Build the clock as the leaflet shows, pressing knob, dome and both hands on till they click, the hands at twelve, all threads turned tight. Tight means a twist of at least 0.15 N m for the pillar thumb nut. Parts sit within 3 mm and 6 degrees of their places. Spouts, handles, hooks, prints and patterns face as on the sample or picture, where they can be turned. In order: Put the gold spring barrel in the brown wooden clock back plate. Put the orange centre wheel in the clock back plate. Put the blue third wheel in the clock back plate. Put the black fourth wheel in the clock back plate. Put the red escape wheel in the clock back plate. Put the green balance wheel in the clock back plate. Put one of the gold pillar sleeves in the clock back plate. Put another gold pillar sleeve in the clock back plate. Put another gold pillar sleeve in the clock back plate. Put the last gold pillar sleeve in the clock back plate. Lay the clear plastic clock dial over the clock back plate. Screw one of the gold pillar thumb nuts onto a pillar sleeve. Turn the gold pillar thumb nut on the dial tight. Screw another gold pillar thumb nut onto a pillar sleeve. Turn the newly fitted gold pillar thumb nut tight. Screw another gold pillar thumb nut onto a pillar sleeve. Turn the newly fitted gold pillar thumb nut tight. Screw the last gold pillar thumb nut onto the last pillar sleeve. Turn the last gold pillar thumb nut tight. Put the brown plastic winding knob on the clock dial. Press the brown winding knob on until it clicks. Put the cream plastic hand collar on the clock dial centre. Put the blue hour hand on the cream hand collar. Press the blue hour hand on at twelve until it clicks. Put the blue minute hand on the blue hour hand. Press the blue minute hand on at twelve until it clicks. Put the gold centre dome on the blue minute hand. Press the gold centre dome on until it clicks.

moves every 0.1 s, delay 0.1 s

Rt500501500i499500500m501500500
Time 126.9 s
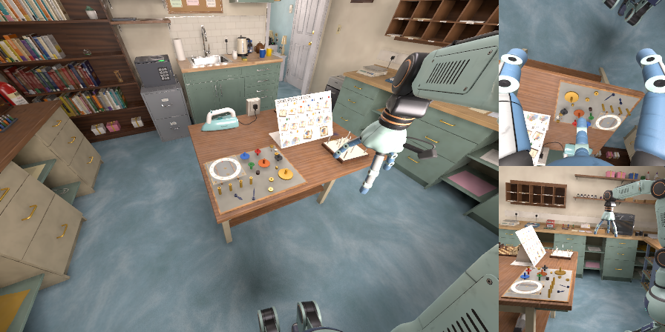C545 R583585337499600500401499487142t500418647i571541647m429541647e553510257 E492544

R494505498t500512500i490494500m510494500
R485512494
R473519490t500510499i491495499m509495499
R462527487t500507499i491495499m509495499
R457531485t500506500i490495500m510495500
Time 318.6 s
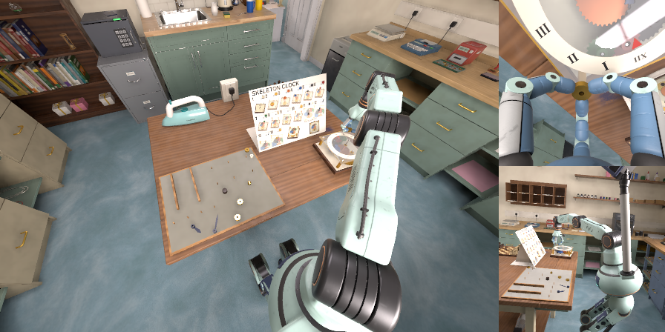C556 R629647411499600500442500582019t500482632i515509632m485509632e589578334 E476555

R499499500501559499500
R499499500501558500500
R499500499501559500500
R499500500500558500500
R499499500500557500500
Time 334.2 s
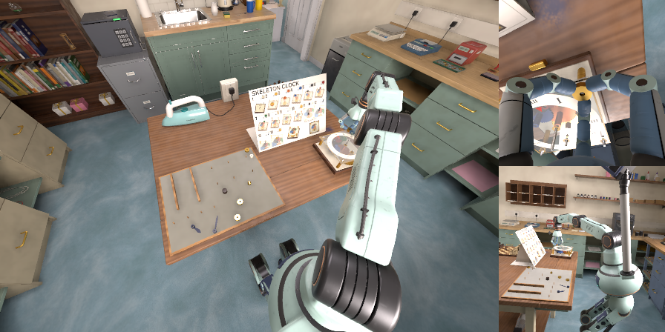C556 R629648411500600500587500451019t500483631i517504632m487512632e588577334 E476555

hold
R500499500500500500500t500505497i491499495m506493495
R500498500500499500500t500501500i500499500m501500500
R500498500500498500500t500498500i502501500m499502500
Rt500496500i504502500m497502500
Rt500496499m497501499
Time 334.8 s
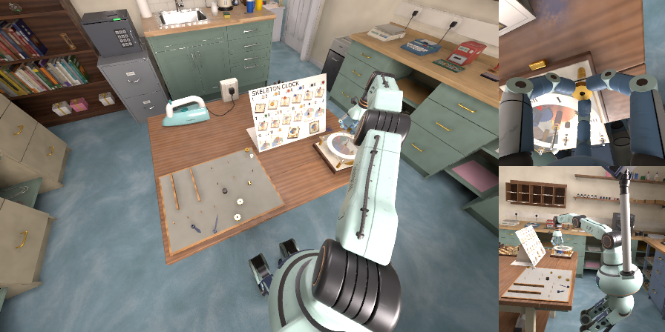C556 R629647411500600500588500452021t500482632i518504632m486513632e588577334 E476555

Ri502502500
Rt500499500i501503500m498499500
Rt500499501i500504501m498499501
Rm498498501
R500501499t500499501i499503501
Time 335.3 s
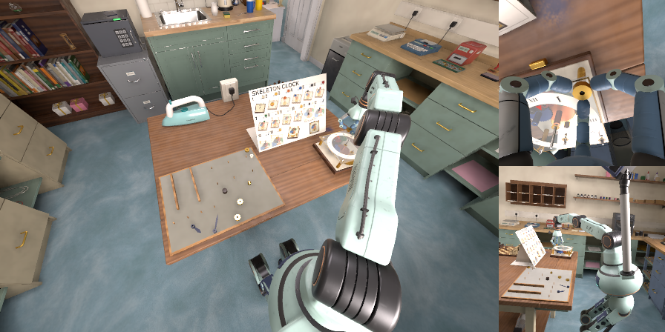C556 R629647411500600500588500453028t500478632i521509632m482513632e588577334 E476555

Rm499499500
Ri500501500m499500500
hold
hold
R500487500t500497500i503502500m497501500
R498473499
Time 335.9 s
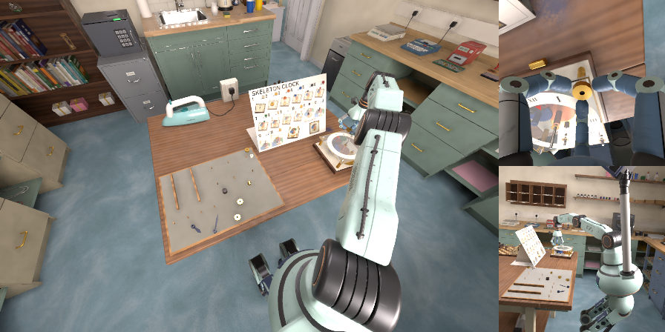C556 R629647410500600500588500453030t500477632i520511633m480512632e588577334 E476555

R486463492500496500500
R472462483500492500500
R457471474500488500500
R447485469499485500500
R443496469499482500500
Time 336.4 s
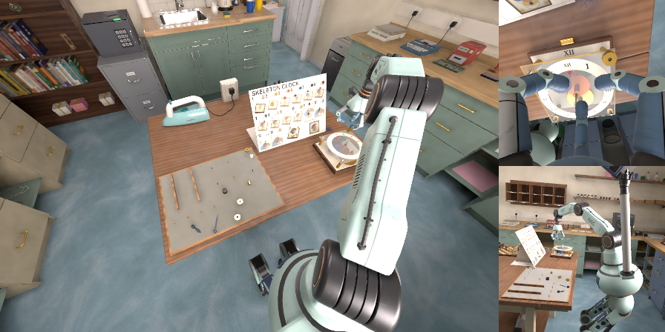C555 R615630403500600501594500465036t500474633i523513633m478513633e579551328 E476555

R440501471499480500500
R439505474499478501500
R439507477499477501500
R439509480499477500500
R437511481499476500500
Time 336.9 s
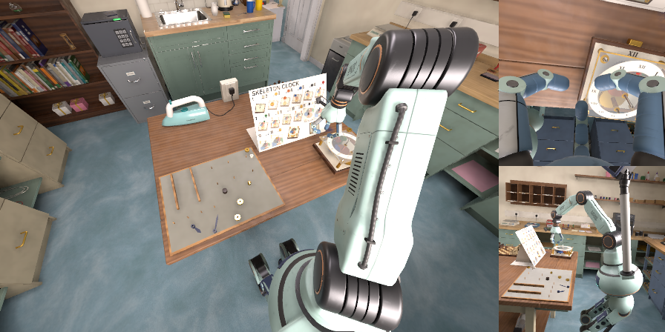C556 R582632389501600501600499505036t500474633i523513633m478513633e559530316 E476555

R439511482499477501500
R439510482499477501500
R438510481499477501500
R439510482499479501500
R439511482500481501500
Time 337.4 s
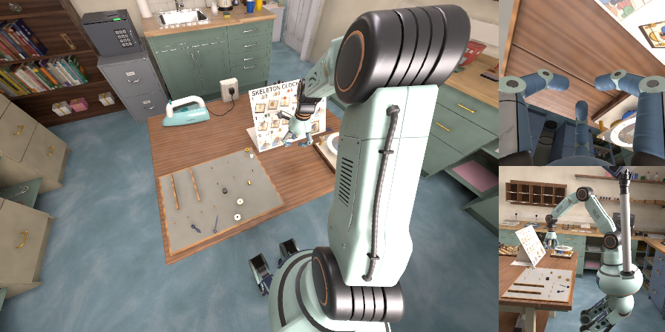C556 R548637379501600500588499547036t500474633i523513633m478513633e545523309 E476555

R440511483500483501500
R438512486499484501500
R439513493499488501500
R441517508500493501500
R448519524
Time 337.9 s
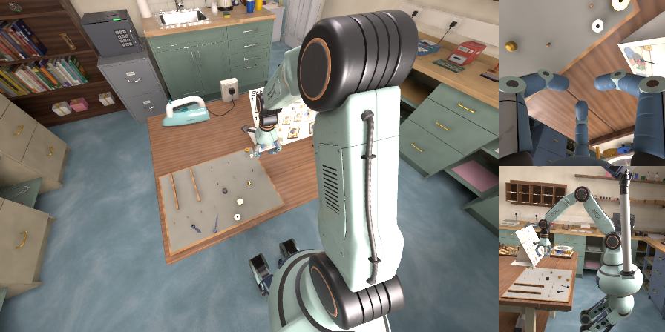C555 R511645374500600500571500570036t500474633i523513633m478513633e529527310 E476555

R459522538
R471524545
R485524535
R494522520
R500513509
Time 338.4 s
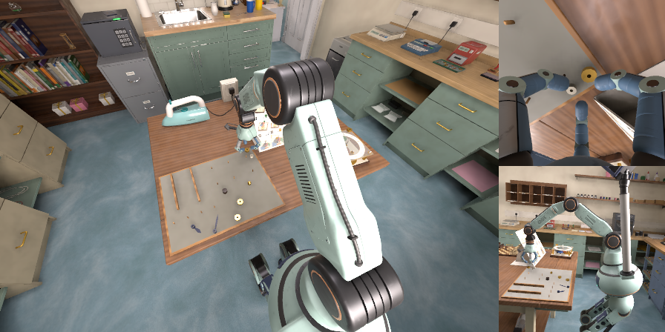C556 R497656390500600499571500571036t500474633i523513633m478513633e522543323 E476555

R501504503
hold
hold
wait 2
R501500501
hold
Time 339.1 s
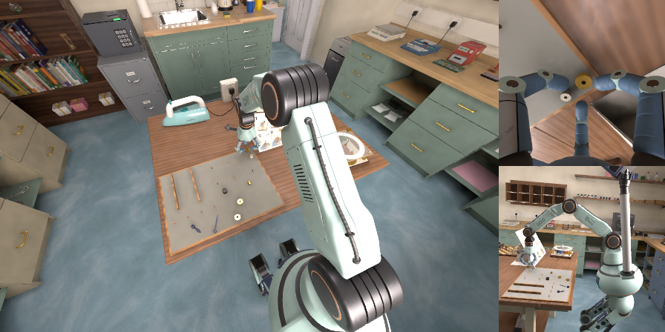C556 R497658392500600500571500570036t500474633i523513633m478513633e521546325 E476555

hold
hold
R500506501t500506500i495497500m504498500
R500512502
R500514502t500506500i495497500m504498500
R500513500i495497500m504498500
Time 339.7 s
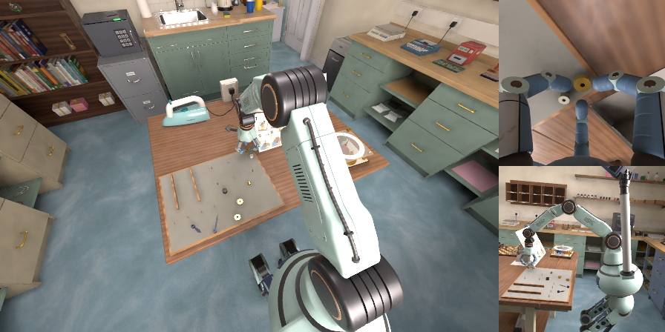C556 R497661392500600500571500570029t500478633i520511633m480511633e521547326 E476555

R500508500t500503500i495497500m504498500
R500504500t500503500i495497500m504498500
Rt500499500i499500499m501500500
Rt500500498i497499497m503498498
Rt500503497i494497495m506497496
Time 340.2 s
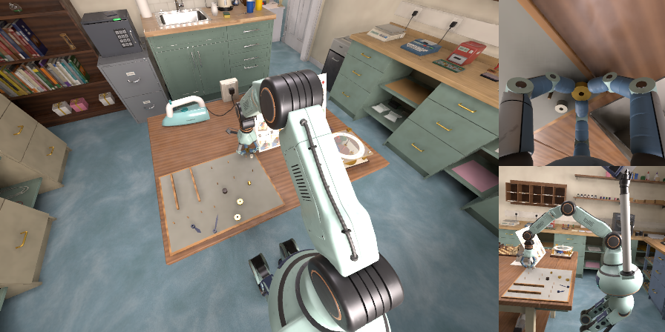C555 R497665392500600500571500570021t500481633i515508633m483510633e521549327 E476555

Rt500505497i492496495m507496495
Rt500504498i493497496
hold
R500497500i494497497m506497497
R500493500
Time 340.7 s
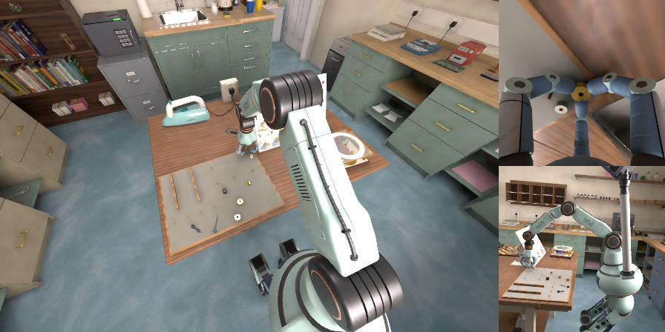C556 R498665392500600500571500570019t500482631i514508632m484509632e521550327 E476555

R501485496
R503476491
R510472479500498500500
R520473464500495500500
R531475460499486500500
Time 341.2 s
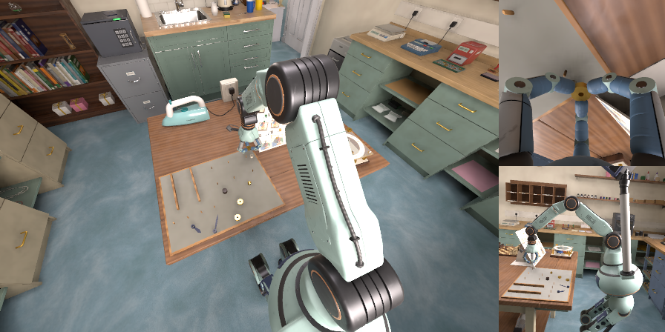C556 R501654385499600501570500572019t500482631i514508632m484509632e523541322 E476555

R541478469499471499500
R546483483499460499500
R544488497499457499500
R542491506499456499500
R538494510499456499500
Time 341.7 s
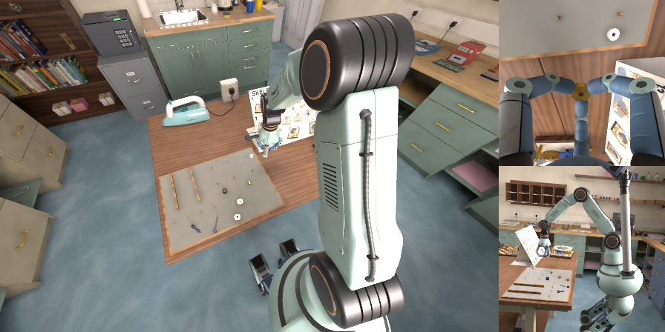C556 R523645375500600501514499599019t500482631i514508632m484509632e533525310 E476555

R536495511499456499500
R534495511499457500500
R534495512500456500500
R533495511500457499500
R532495511500457499500
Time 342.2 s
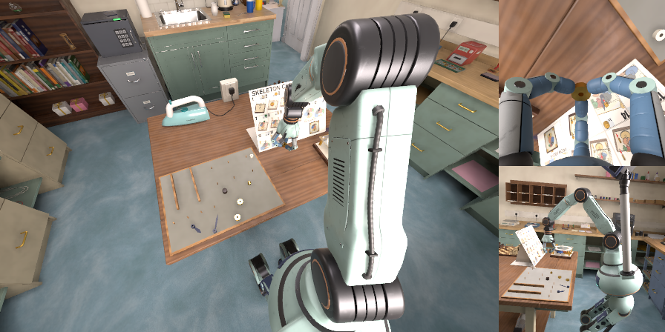C556 R542642381499600500436500577019t500482631i514508632m484509632e541526312 E476555

R532495510500457499500
R533495511500455500500
R533495511499456500500
R535495511500456499500
R537495512500456499500
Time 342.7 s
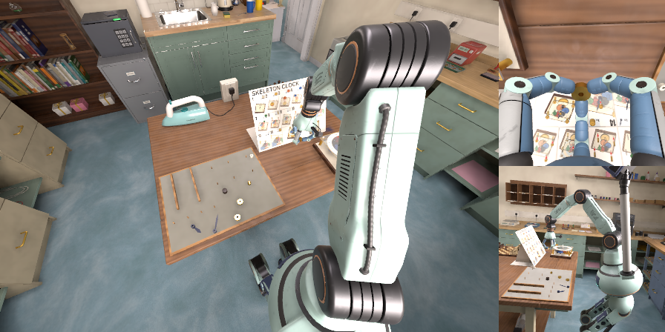C556 R560639387499600500400499506019t500482631i514508632m484509632e548528315 E476555

R538495513500457500500
R542497515500455500500
R544501516500458500500m507496496
R547507518500462499500
R541513517500472499500
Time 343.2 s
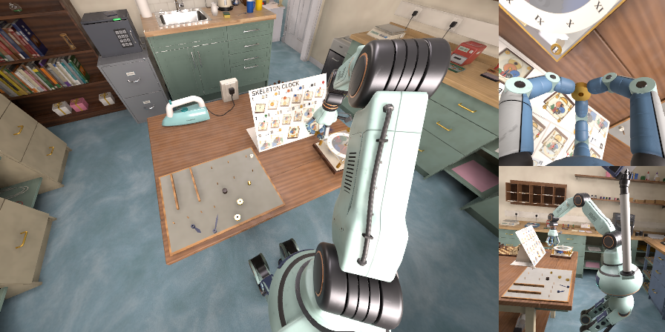C556 R583638394499600500427499432019t500482631i515508632m484509632e559534320 E476555

R526516511500487500500
R512513505
R504506502
hold
hold
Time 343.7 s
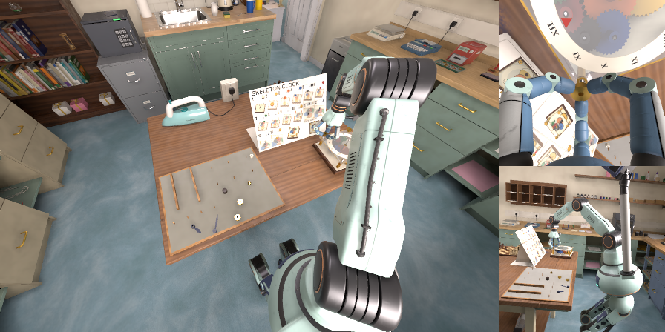C556 R593644399499600500440499420019t500482632i515508632m484508632e566543326 E476555

hold
hold
R501501499
R501502499
R499504500
R497505501
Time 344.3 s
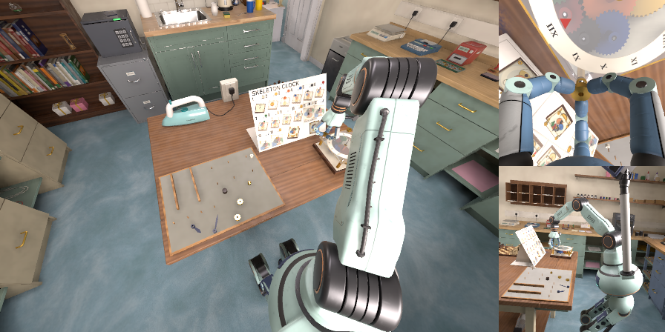C556 R593644398500600500440500420019t500482632i515508632m484508632e566543326 E476555

R498505500
R500504500
hold
R501503500
hold
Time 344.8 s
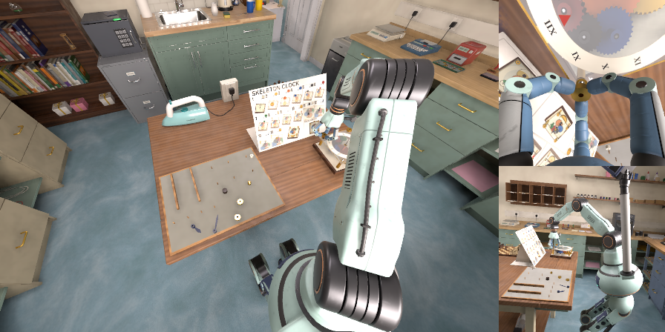C555 R593645399500600500440500420018t500482631i514507631m484508632e566543327 E476555

hold
R501500500
R501498500
R501497500
R500495500
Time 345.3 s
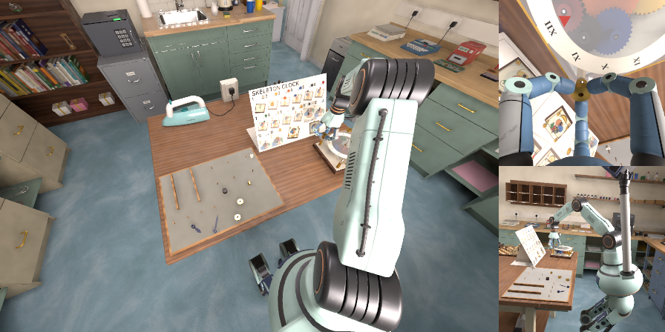C556 R593645398500600500440500420019t500482631i515507632m484508632e566543326 E476555

hold
hold
hold
R502500500
R503500500
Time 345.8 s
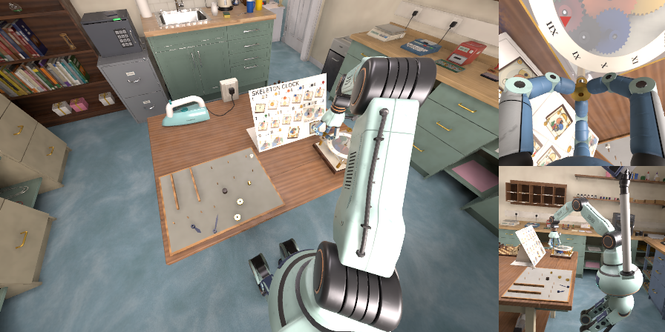C556 R593644398500600500440500420019t500482631i515507632m484508632e566543326 E476555

R500502500
R497504500
R498505500
R500504500
R501502500
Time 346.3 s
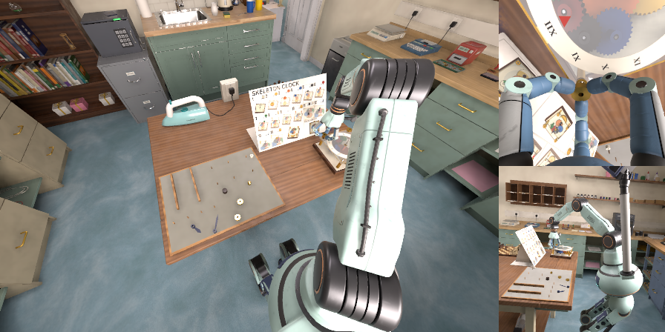C556 R593645398500600500440500420019t500482631i515507632m484508632e566543326 E476555

hold
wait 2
R500502500
R500504501
hold
hold
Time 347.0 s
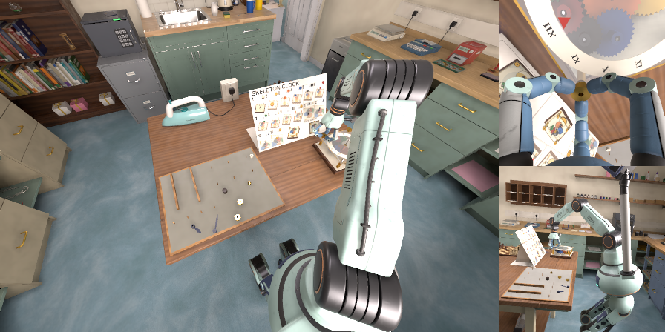C556 R593647398500600500440500420019t500482631i515507632m484508631e566544327 E476555

R499501501500509500500
R499501501500521500500
R500501501500537500500
R500501501500551499500t500503499m505495496
R500500502500557499500
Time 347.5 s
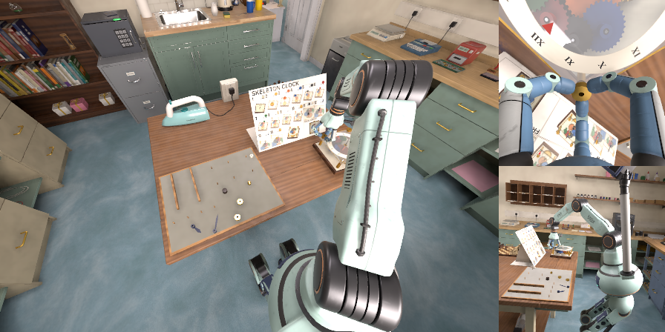C555 R593647399499600500419499442019t500482631i515507632m485509631e566544327 E476555

R500500502501558500500
R500501501501558500500
R500500501501558500500
R500500501500558500500
R501500501500559500500
